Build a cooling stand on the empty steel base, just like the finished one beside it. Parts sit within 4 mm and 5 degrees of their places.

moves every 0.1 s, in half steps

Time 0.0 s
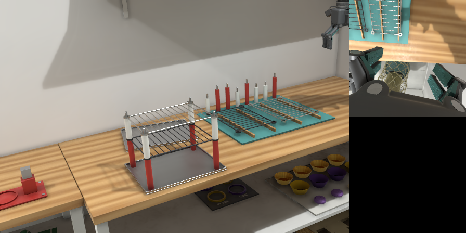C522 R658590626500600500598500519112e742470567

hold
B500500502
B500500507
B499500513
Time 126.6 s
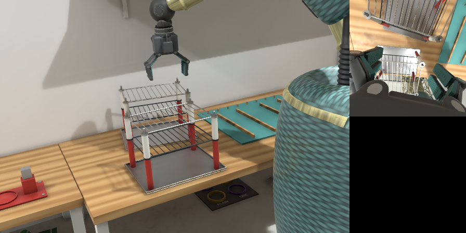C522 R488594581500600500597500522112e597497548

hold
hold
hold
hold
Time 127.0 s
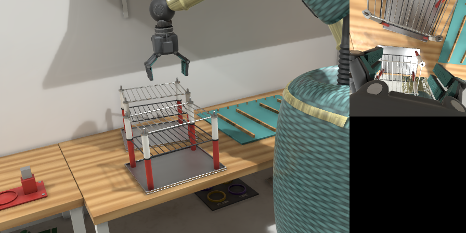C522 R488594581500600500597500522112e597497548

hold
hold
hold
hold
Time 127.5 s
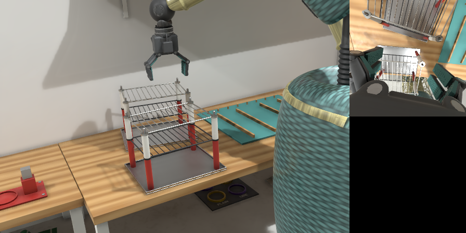C522 R488594581500600500597500522112e597497548

done
